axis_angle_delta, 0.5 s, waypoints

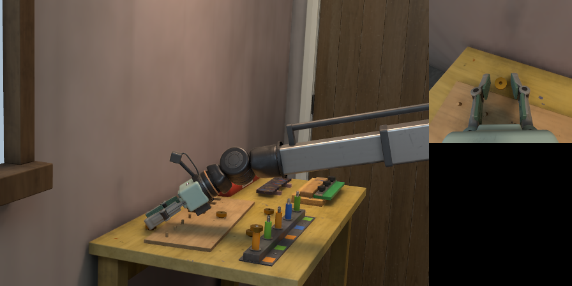R 1047 179 803, 75 34 -56, 41 -91 0, 41. Camera 415 1450 1220, 35 -92 -17, -93 -37 4

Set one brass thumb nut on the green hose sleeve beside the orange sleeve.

position: 0.0 0.0 -0.6; gripper: 1.3
